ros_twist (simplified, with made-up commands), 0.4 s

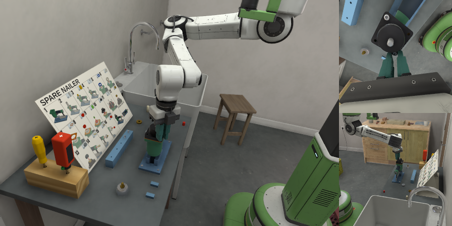R 618 301 181, 0 0 -100, -67 -74 0, 14. Base. Camera 465 900 657, 19 -83 -52, -95 -29 11

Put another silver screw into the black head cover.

twist: {linear: {x: 0.001, y: 0.000, z: 0.011}, angular: {x: 0.00, y: 0.00, z: 0.00}}
gripper: {position: 0.023}
cmd_vel: {linear: {x: 0.000, y: 0.000}, angular: {z: 0.000}}
